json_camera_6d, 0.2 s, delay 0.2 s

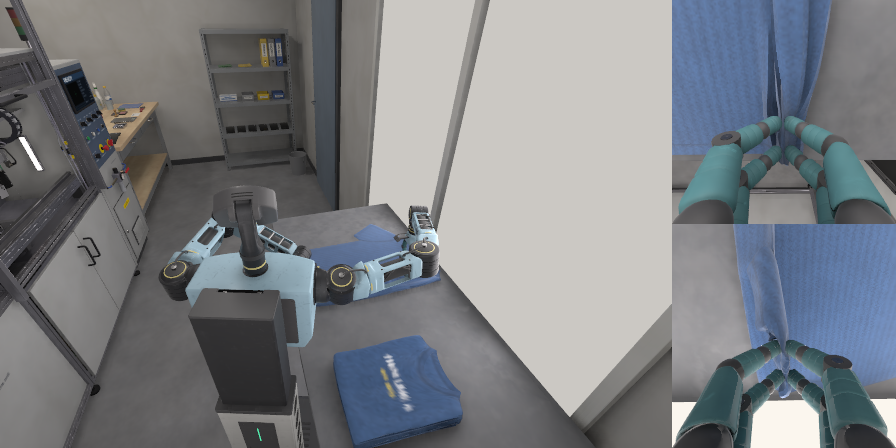R 326 143 1340, -1 83 55, -26 -54 80, 0, tips 18 -9 131, 19 7 131, -19 9 131, -19 -7 132. L -133 306 1257, -1 83 56, 26 54 -80, 0, tips 18 7 132, 19 -10 131, -19 -8 131, -19 7 132. Base. Camera 1810, 1 -83 -56
{"right": {"position": [0.326, 0.143, 1.340], "rotation": [-0.964, 0.141, -0.224, -0.264, -0.536, 0.802], "gripper": 0.000, "thumb": [0.018, -0.009, 0.131], "index": [0.019, 0.007, 0.131], "middle": [-0.019, 0.009, 0.131], "ring": [-0.019, -0.007, 0.132]}, "left": {"position": [-0.133, 0.306, 1.257], "rotation": [0.965, -0.140, 0.224, 0.264, 0.541, -0.799], "gripper": 0.000, "thumb": [0.018, 0.007, 0.132], "index": [0.019, -0.010, 0.131], "middle": [-0.019, -0.008, 0.131], "ring": [-0.019, 0.007, 0.132]}, "base": [0.000, 0.000, 0.000]}

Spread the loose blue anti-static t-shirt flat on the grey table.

{"right": {"position": [0.315, 0.147, 1.384], "rotation": [-0.964, 0.143, -0.223, -0.265, -0.540, 0.799], "gripper": 0.000, "thumb": [0.018, 0.021, 0.112], "index": [0.019, -0.032, 0.099], "middle": [-0.019, -0.031, 0.099], "ring": [-0.019, 0.033, 0.099]}, "left": {"position": [-0.133, 0.309, 1.258], "rotation": [0.965, -0.140, 0.224, 0.264, 0.542, -0.798], "gripper": 0.000, "thumb": [0.018, -0.023, 0.112], "index": [0.019, 0.029, 0.101], "middle": [-0.019, 0.030, 0.100], "ring": [-0.019, -0.033, 0.098]}, "base": [0.000, 0.000, 0.000]}
